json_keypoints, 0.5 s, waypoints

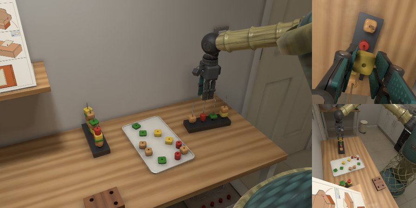R 814 -457 183, 0 0 -100, 97 -23 0, 30. Base. Camera 30 260 814, 72 -42 -55, -50 -86 1
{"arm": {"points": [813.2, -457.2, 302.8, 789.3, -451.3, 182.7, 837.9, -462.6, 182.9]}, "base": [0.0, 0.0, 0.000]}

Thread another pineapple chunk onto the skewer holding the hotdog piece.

{"arm": {"points": [813.0, -457.6, 253.1, 789.9, -452.0, 133.1, 836.8, -463.0, 133.2]}}
